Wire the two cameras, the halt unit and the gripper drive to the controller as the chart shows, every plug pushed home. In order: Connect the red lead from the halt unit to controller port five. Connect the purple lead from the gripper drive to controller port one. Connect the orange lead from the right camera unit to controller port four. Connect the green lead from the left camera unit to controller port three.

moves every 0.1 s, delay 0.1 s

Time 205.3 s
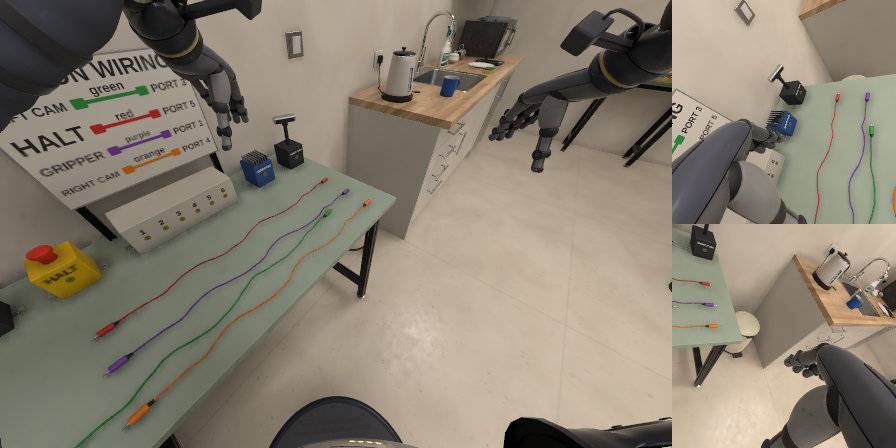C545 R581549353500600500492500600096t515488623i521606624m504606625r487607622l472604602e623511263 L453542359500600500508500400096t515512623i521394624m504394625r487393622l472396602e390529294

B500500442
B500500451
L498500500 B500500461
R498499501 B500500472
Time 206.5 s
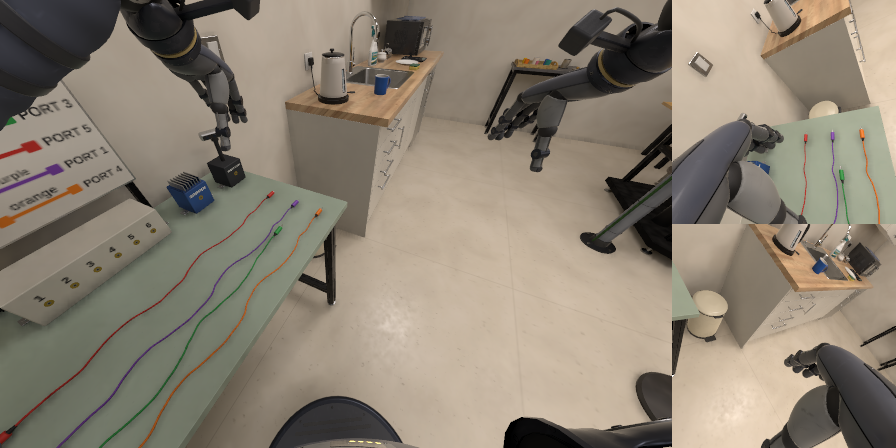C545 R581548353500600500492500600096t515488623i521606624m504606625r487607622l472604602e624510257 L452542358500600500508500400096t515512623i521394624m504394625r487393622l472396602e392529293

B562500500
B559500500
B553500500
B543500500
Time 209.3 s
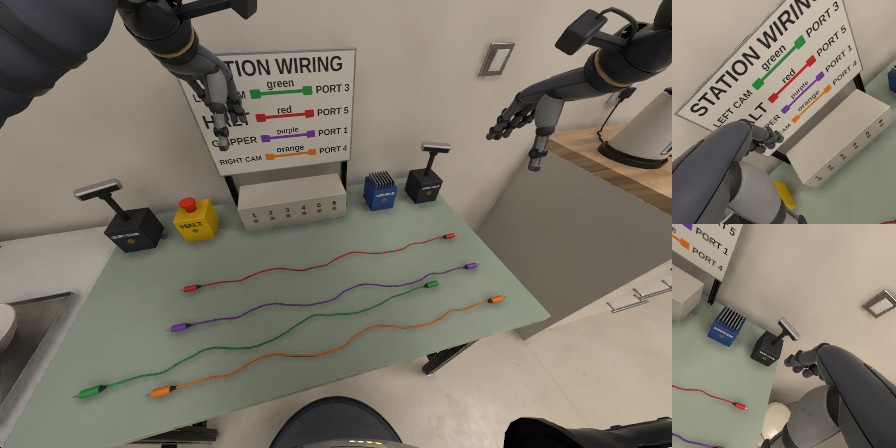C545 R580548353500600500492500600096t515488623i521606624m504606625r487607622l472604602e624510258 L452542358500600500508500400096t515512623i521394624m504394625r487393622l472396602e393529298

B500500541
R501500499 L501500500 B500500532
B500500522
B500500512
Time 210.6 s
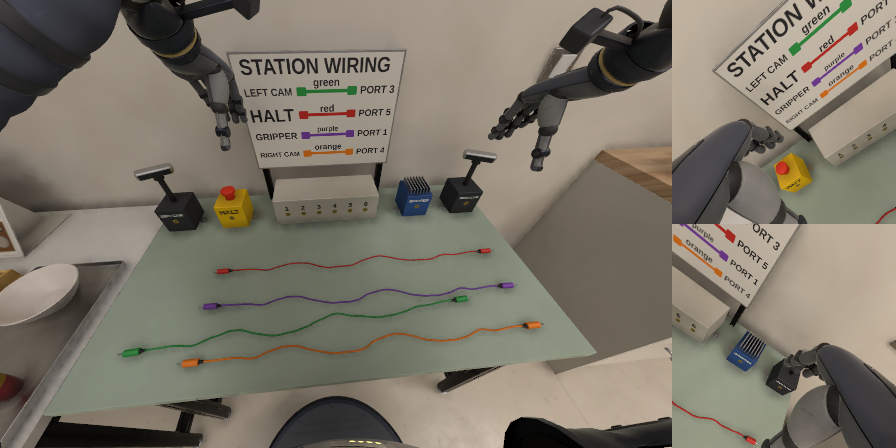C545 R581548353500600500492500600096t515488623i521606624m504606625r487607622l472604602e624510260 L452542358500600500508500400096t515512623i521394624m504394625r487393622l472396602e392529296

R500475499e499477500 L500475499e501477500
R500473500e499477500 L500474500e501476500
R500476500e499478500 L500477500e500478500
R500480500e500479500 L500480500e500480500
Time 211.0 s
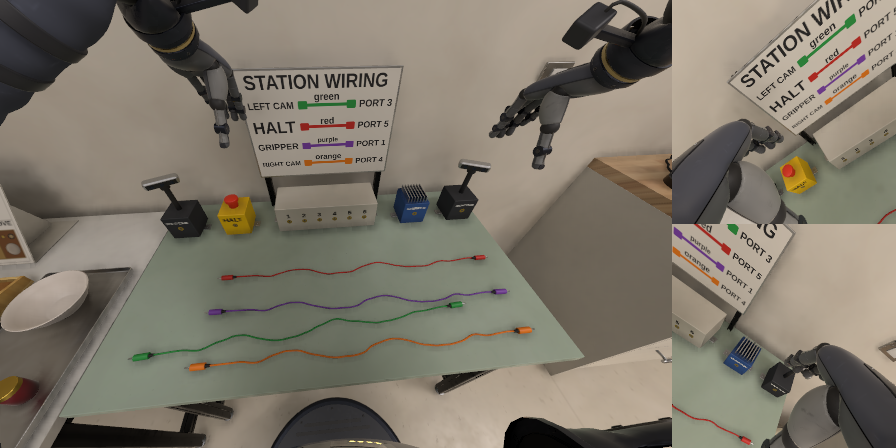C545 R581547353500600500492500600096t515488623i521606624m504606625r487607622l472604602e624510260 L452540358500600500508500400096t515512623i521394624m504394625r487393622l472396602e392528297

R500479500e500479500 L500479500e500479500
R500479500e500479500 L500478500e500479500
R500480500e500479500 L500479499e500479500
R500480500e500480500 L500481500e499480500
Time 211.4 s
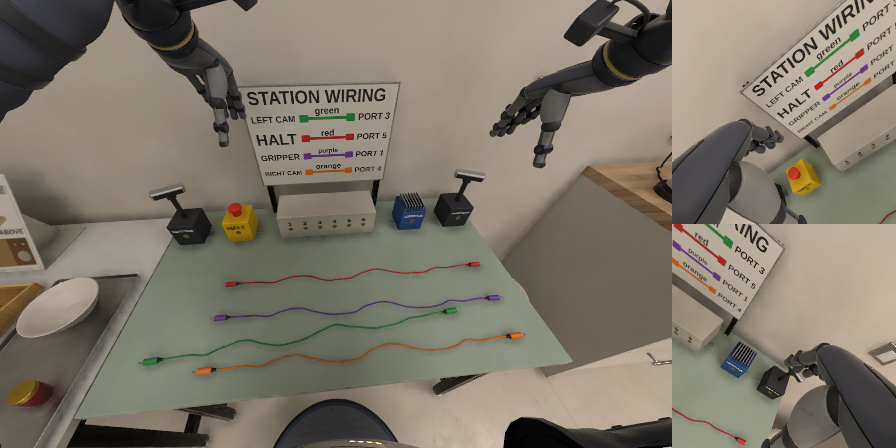C545 R581547353500600500492500600096t515488623i521606624m504606625r487607622l472604602e623509260 L452540358500600500508500400096t515512623i521394624m504394625r487393622l472396602e392528296

R499479500e500480500 L500480500e500480500
R499480500e500480500 L500480500e500480500
R500483499e501481500 L500482500e499481500
R500488499e502483500 L500488500e498484500
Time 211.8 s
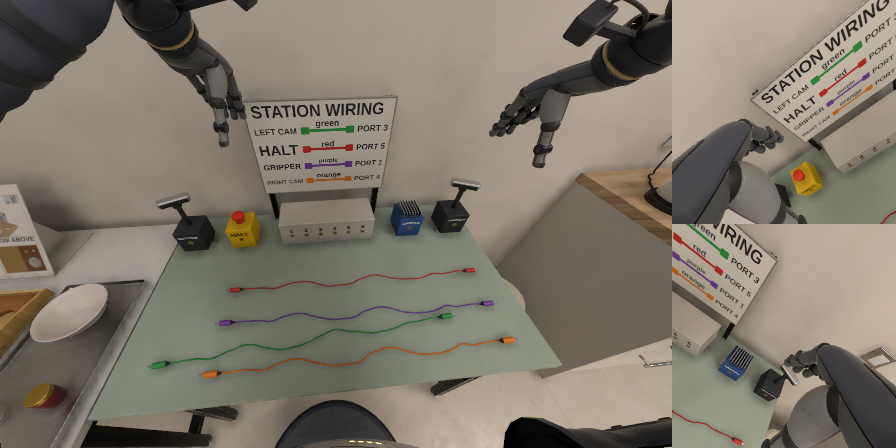C545 R581547353500600500492500600096t515488623i521606624m504606625r487607622l472604602e623509260 L452540358500600500508500400096t515512623i521394624m504394625r487393622l472396602e392528296

R500494500 L500494500
hold
L499500500
hold
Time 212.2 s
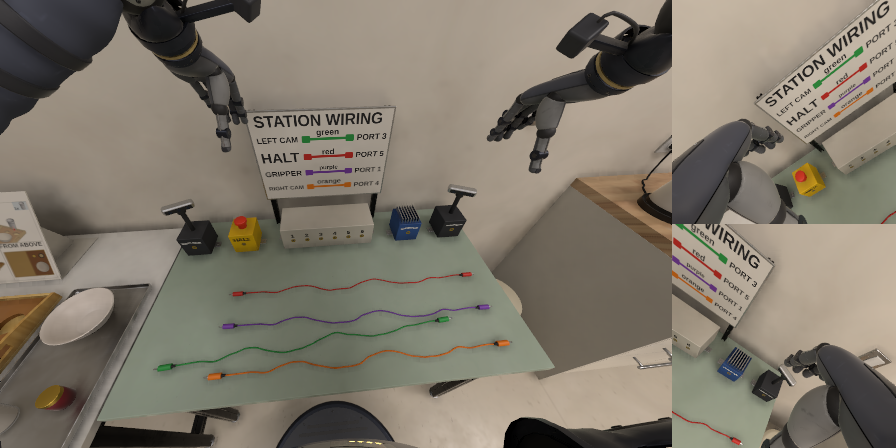C545 R581549353500600500492500600096t515488623i521606624m504606625r487607622l472604602e624510260 L452542358500600500508500400096t515512623i521394624m504394625r487393622l472396602e392529297

hold
hold
Ri499500500m500493500r500499500
Ri497500500m500467494r500480501l501492504
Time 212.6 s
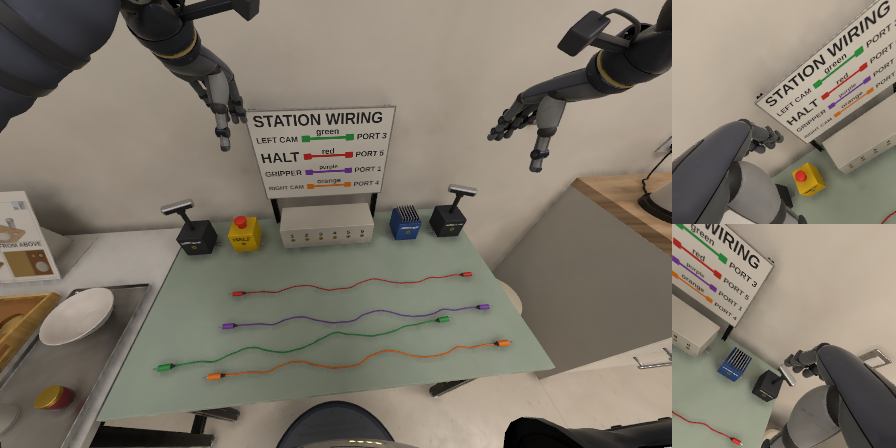C545 R581549353500600500492500600096t515488623i521606624m504606625r487607622l472604602e624510260 L452542358500600500508500400096t515512623i521394624m504394625r487393622l472396602e391529296

Ri495500500m501445473r501448487l503463506
Ri495500500m502450457r502438457l507439486 L500500500
Rm502473461r502459447l506447460
Rl504474456
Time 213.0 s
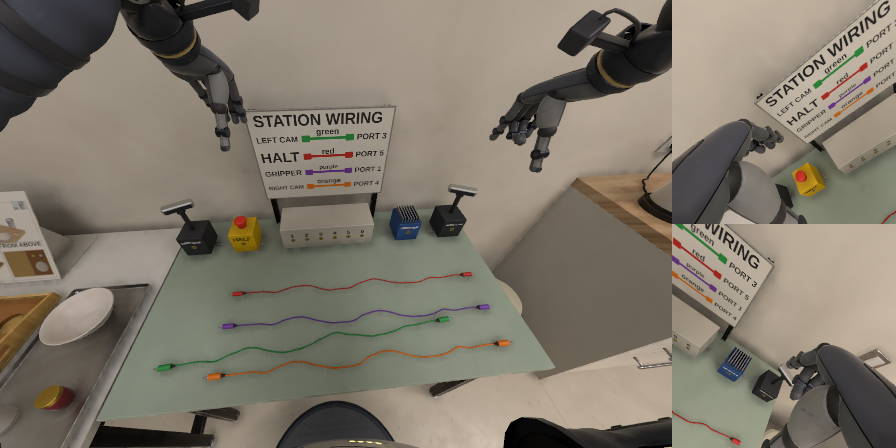C545 R581549353500600500492500600075t515488623i516605624m505552599r488553606l475564607e624510260 L452542358500600500508500400096t515512623i521394624m504394625r487393622l472396602e391529296

Rm500498493r501499488l500497474
Rm500499495r500500498l500500492
Rr500500498l501500498
Rr500500496l501500496
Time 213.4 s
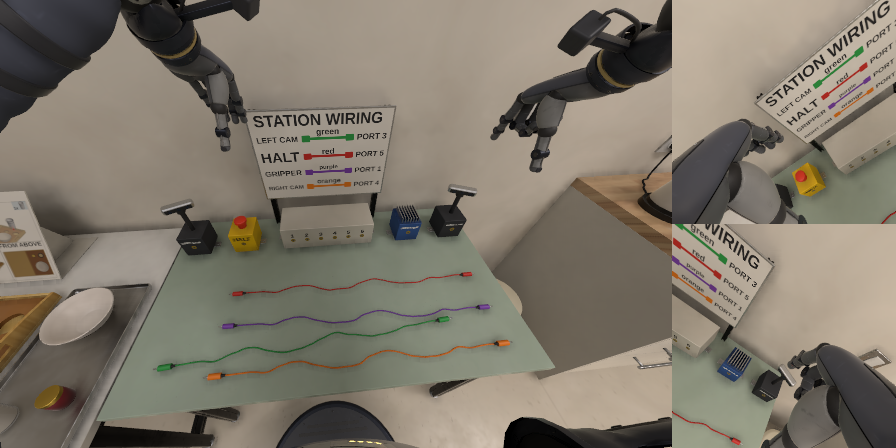C545 R581549353500600500492500600072t515488623i515605624m506543577r490540570l478539563e624510260 L452542358500600500508500400096t515512623i521394624m504394625r487393622l472396602e391529296

Rr500500498l500501497
Rr500500498l500500498
Rl500500499
Li499500500m500513500r500505501
Li497500500m500539491r500528499l501515506
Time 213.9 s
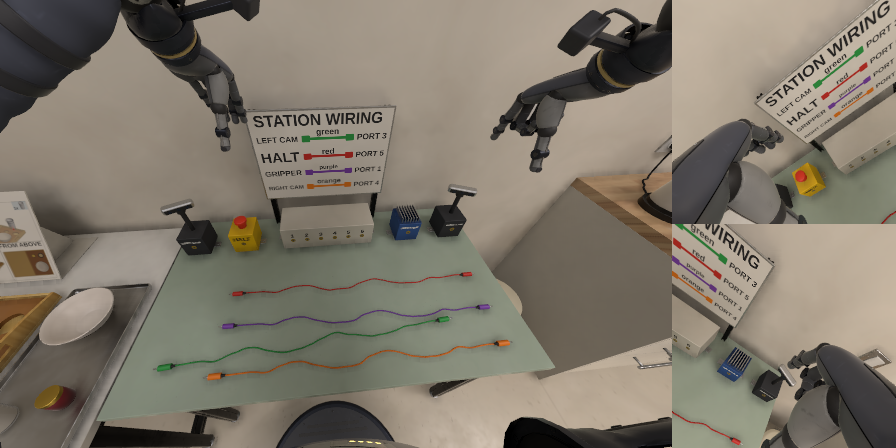C545 R581549353500600500492500600071t515488623i515605624m506543575r490540566l479539560e624510260 L452542358500600500508500400096t515512623i521394624m504394625r487393622l472396602e391529296

Li495500500m501556468r501560478l505546502
Li495500500m502545454r502558452l507563477
Lm502522461r504533448l506546454
Ll503518458
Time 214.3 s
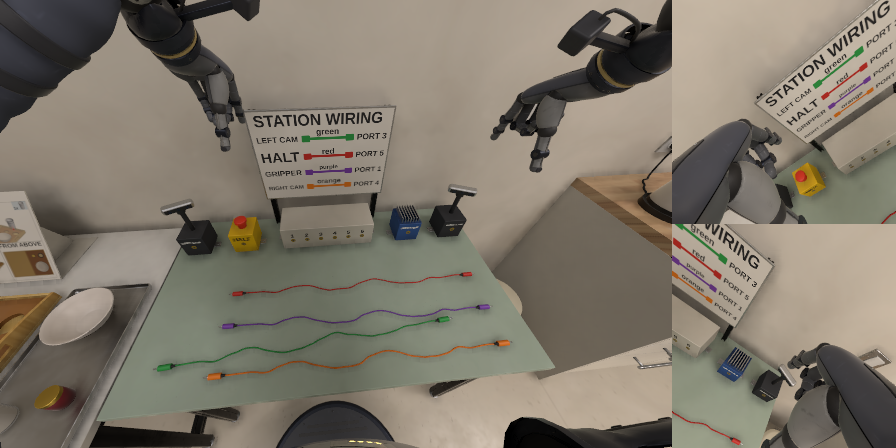C545 R581549353500600500492500600071t515488623i515605624m506543575r490540566l479539560e624510260 L452542358500600500508500400074t515512623i516395624m505451595r488453599l475444603e391529296

Ll500500480
Lm500500498l501500496
Lr500500499l501500498
hold
Ll500499498
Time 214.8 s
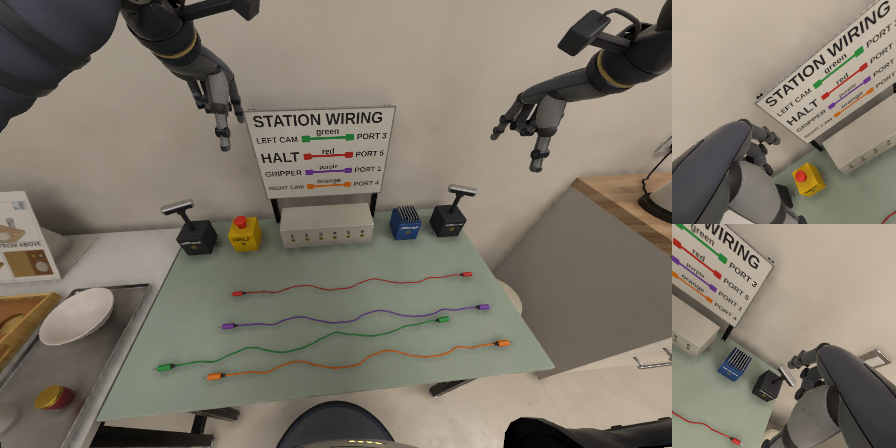C545 R581549353500600500492500600071t515488623i515605624m506543575r490540566l479539560e624510260 L452542358500600500508500400072t515512623i515395624m506456575r490460566l479462561e391529296

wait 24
R501500500
R504502500
R512506502501502498500
R522512503501503497500
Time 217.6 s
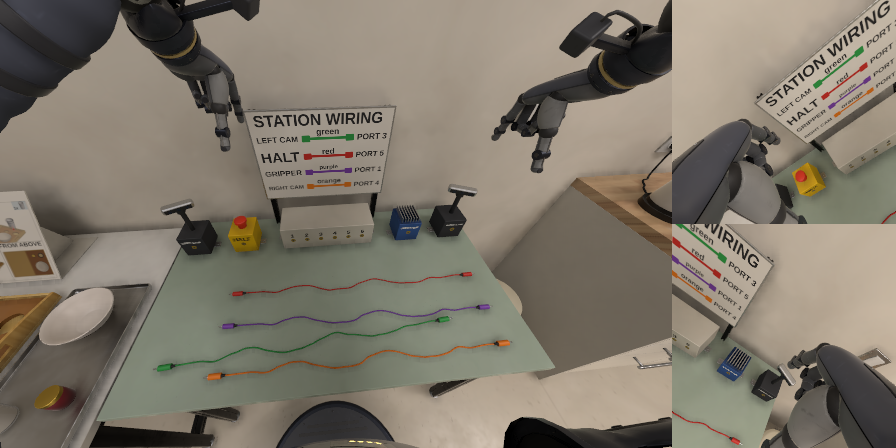C545 R582549353500600500492500600071t515488623i515605624m506543575r490540566l479539560e624511260 L452542358500600500508500400072t515512623i515395624m506456575r490460566l479461560e392529296

R531518504501504495500e511520498
R539524505501505494500e514527498
R545532505501505493500e515531497
R549538503500506492500e516537496
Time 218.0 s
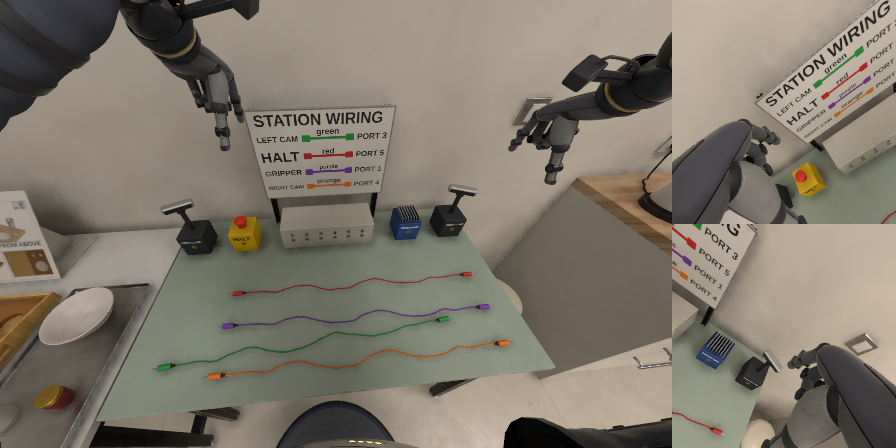C545 R596558355508600501498499600071t515488623i515605624m506543575r490540566l479539560e628518259 L452542358500600500508500400072t515512623i515395624m506456575r490460566l479461560e392529296

R550546501500506490500e515542496
R548553500499506489500e513547497
R544558499498505488500e511551497
R538562499498504487500e507554500
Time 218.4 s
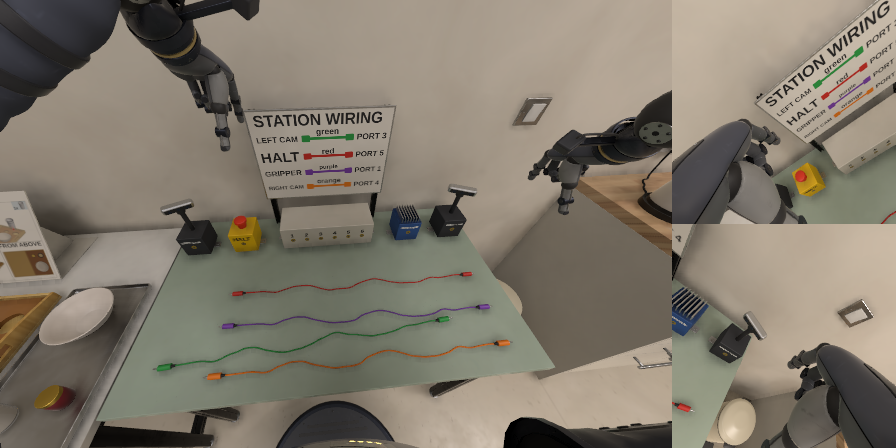C545 R617578356521598499507499600071t515488623i515605624m506543575r490540566l479539560e635536257 L452542358500600500508500400072t515512623i515395624m506456575r490460566l479461560e391529296

R529565498497503487500e503556501 Le500500500
R519567498497501487500e498558504
R509565498497500486500e494558504
R499561499497498486500e490557504
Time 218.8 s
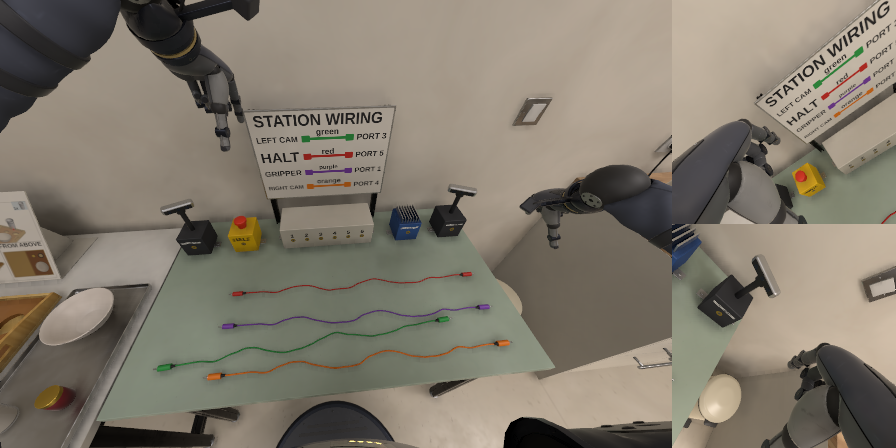C545 R629605355538592494510502599071t515488623i515605624m506543575r490540566l479539560e636560258 L452542358500600500508500400072t515512623i515395624m506456575r490460566l479461560e391529296

R490555501498497487500e485555507
R482549503499496488500e482550508
R476543504500496489500e480545508
R472535505501495490500e479540508
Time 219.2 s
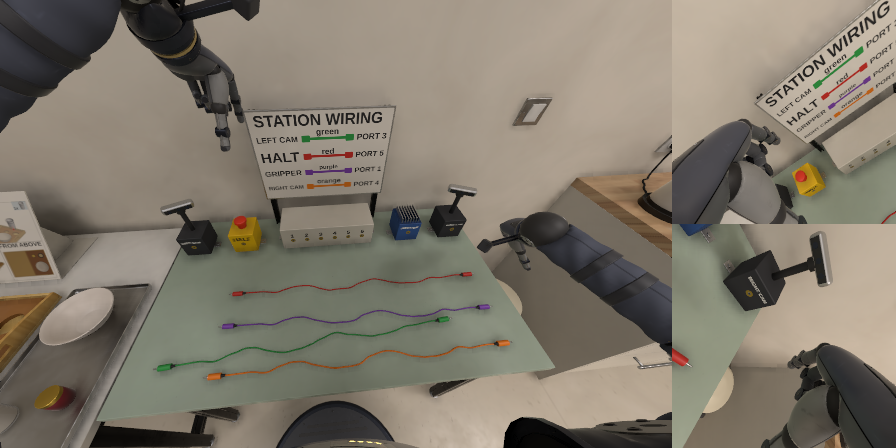C545 R625628356554584494506503600071t515488623i515605624m506543575r490540566l479539560e630583260 L452542358500600500508500400072t515512623i515395624m506456575r490460566l479461560e391529296

R471527506501495491500e480535508
R472521506501495492500e481529507
R475515505502496494500e483523506
R480511503502497495500e486517504
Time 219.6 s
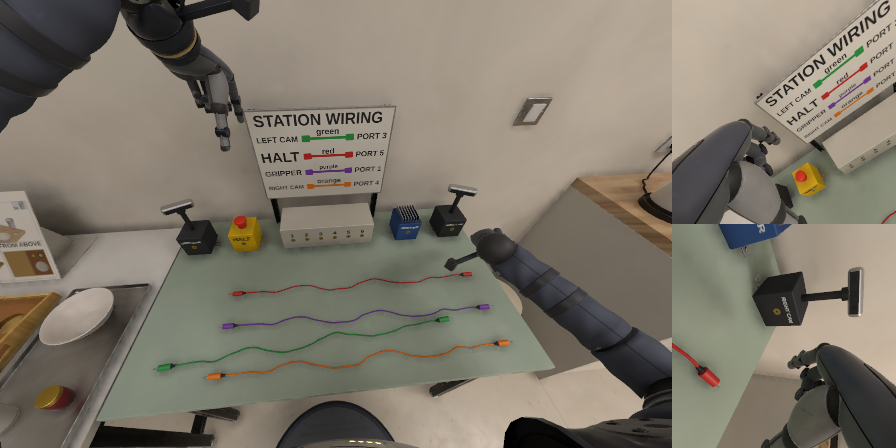C545 R613639358564576499499502600071t515488623i515605624m506543575r490540566l479539560e622598263 L452542358500600500508500400072t515512623i515395624m506456575r490460566l479461560e392529296

R485506502501498497500e490512503
R492503502
R497501501500499499500
hold
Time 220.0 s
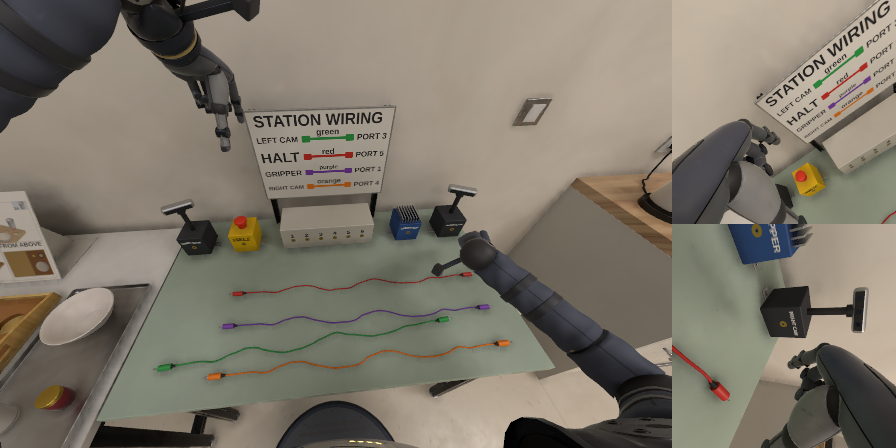C545 R608641359567574502497500600071t515488623i515605624m506543575r490540566l479539560e618603265 L452542358500600500508500400072t515512623i515395624m506456575r490460566l479461560e392529296

hold
hold
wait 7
R500501500t500502501i500499501 L498510498500500502500t500498501i500501501
R500503500t500504501i500496501 L495523497500500504500t500496501i500505502
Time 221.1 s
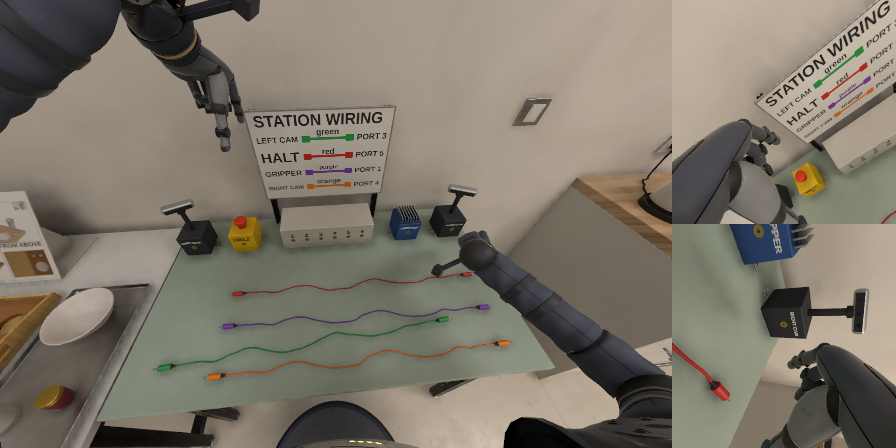C545 R608641359568574502496500600071t515488623i515605624m506543575r490540566l479539560e617603265 L452542358500600500508500400072t515512623i515395624m506456575r490460566l479461560e391529296

R500505500i500491503m500500499 L492537495499500505500t500495501
R499506500t500514503i500481503m500500497r500501498l500500498 L490546494499500507500t500490503i500509503m500500499r500500499l500500499
R499507500t500506501i500499500m500501500r500501500l501500500 L489551494499500508500t500496500i500502500r500499500l501500500
R500507499t500514502i500491501m500500498r500500499l500500499 L490551494500500508500t500497500i500502500e490518495
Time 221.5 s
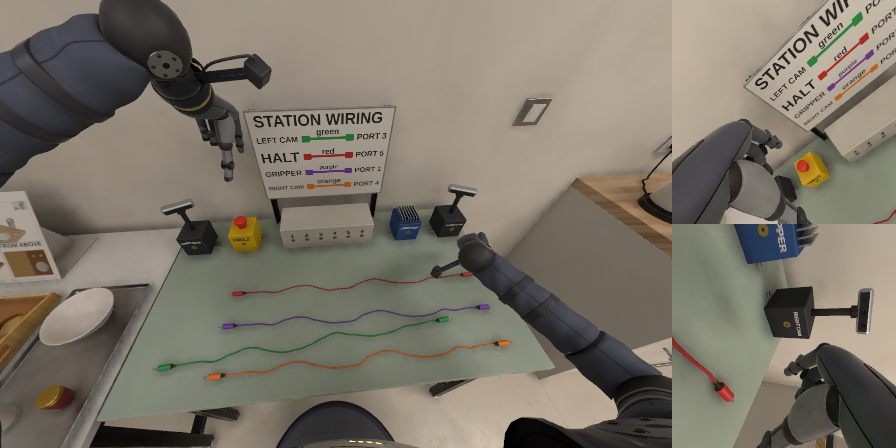C545 R608643359568574502496501600055t515497625i515590627m506543573r490540565l478539559e617604265 L448559356491600499508500400060t515505625i515403626m506456574r490460566l478461559e388535295

R501507499t500496499i500506498m500500501r500500501l500500501 L490551493499500508500e491517495
R500506500t500500498i500502498m500500501 L489551493499500508500t500495500i500502499m500500501e493517496
R500506500t500500498i500504498r500500501 L490551493499501508500t500493499i500503498
R500507500501500501500i500498499 L489551493500500508500t500494498
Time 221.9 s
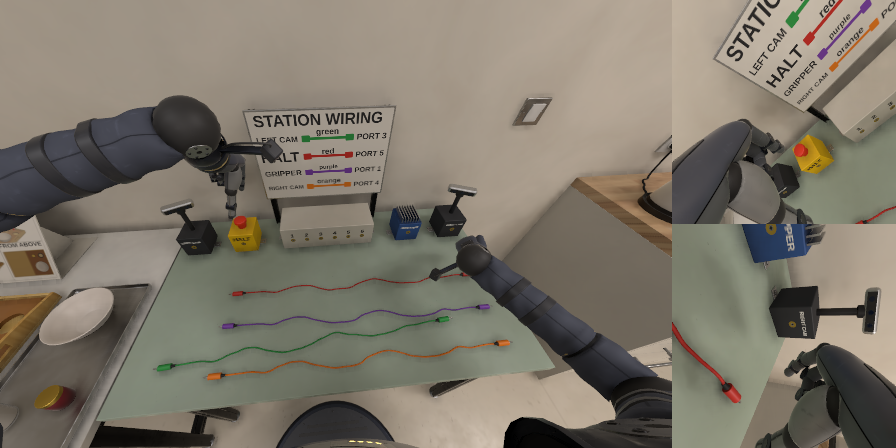C545 R608646359568574502496500600054t515500625i515593626m506544574r490540565l478539559e616605264 L443581353479598498508500400053t515500625i515409628m506456574r490459566l479461560e384543293

R500507500i500495497 L489551493500500508500t500493494i500490498
R500507500t500503497i500494496 L490551493499500508500t500495494i500488499
R499507500t500504495i500494493 L490551493499500508500t499497493e500518500
R500507500t500505492i500496492 L489551494500500508500t499496492e502517501
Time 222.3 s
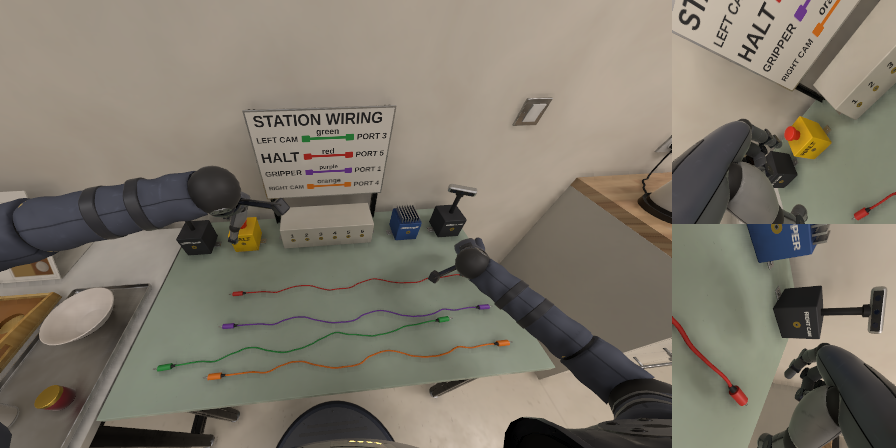C545 R608649359567574503496500600045t516505623i515587622m506544574r490540566l478539559e616606264 L439602350468595497508500400049t516492619i515399625m506456575r490459566l479461560e382552293

R500507500i500496492 L489551494500500508500t500495491i500499500
R500507500t499505491i500496493 L490552493499500508500t501492491
R500506500t500505491i501496492 L490552493499501508500t501494494
R500506500t501506492i501496495 L489551493500501508500t501492497e506521502
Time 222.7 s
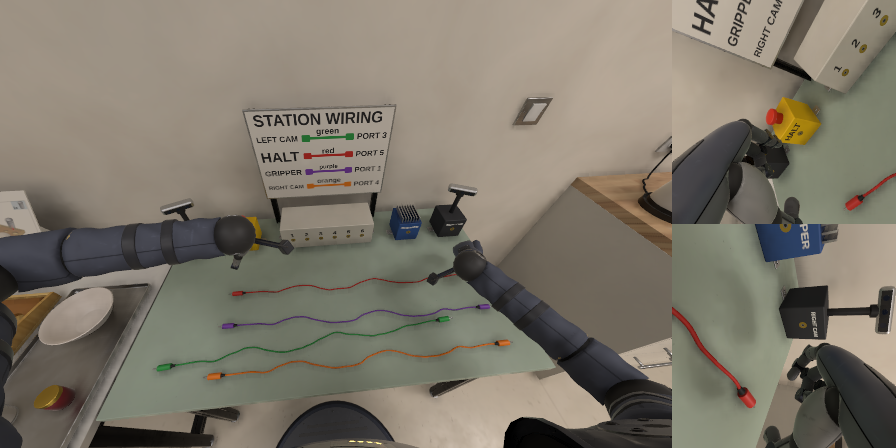C545 R608652359567574503496500600036t515511613i515580612m506544574r490540566l478539559e615607263 L434624348457590497508500400042t516484609i515399625m506456575r490459566l479461560e383561293

R500507500t501505495i501496497 L488551493500500509500t501492498i500507502m500500499r500500499l500500499
R500507499t500505498i500495500 L488550493500500510500t501488496i500519503m500500497r500500497l500500497
R500507499t500504499i500495500 L487546491499500511500t500498500i500504500m500501500r500501500l499500500
R500506500t501505499i501495500 L486540490499500512500t500501501i500503498m500500501l500500501e512518505
